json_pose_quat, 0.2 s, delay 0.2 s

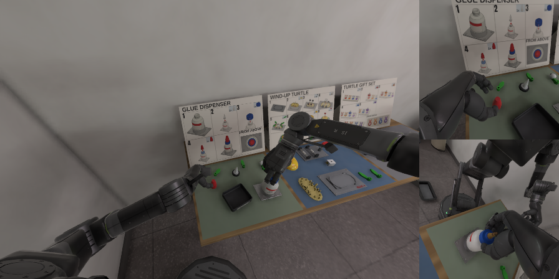R 455 -154 101, 0 0 -100, -83 56 0, 30, tips 15 25 124, 24 70 125, 6 70 124, -10 40 61, -21 40 55. L 415 99 65, 29 -50 -82, -86 -51 0, 39, tips 15 -20 124, 24 -74 126, 6 -73 125, -10 -41 66, -22 -39 60. Base. Camera 108 18 581, 72 17 -67, 22 -98 -1
{"right": {"position": [0.455, -0.154, 0.101], "rotation": [0.002, -0.466, 0.885, 0.001], "gripper": 0.030, "thumb": [0.015, 0.025, 0.124], "index": [0.024, 0.070, 0.125], "middle": [0.006, 0.070, 0.124], "ring": [-0.010, 0.040, 0.061], "little": [-0.021, 0.040, 0.055]}, "left": {"position": [0.415, 0.099, 0.065], "rotation": [0.151, 0.828, -0.472, 0.263], "gripper": 0.039, "thumb": [0.015, -0.020, 0.124], "index": [0.024, -0.074, 0.126], "middle": [0.006, -0.073, 0.125], "ring": [-0.010, -0.041, 0.066], "little": [-0.022, -0.039, 0.060]}, "base": [0.000, 0.000, 0.000]}

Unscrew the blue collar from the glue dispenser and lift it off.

{"right": {"position": [0.454, -0.153, 0.101], "rotation": [-0.001, -0.823, 0.568, -0.001], "gripper": 0.015, "thumb": [0.018, 0.056, 0.113], "index": [0.022, 0.055, 0.121], "middle": [0.006, 0.056, 0.119], "ring": [-0.010, 0.041, 0.058], "little": [-0.021, 0.041, 0.052]}, "left": {"position": [0.415, 0.100, 0.065], "rotation": [0.152, 0.828, -0.472, 0.264], "middle": [0.006, -0.074, 0.125], "little": [-0.021, -0.039, 0.060]}}
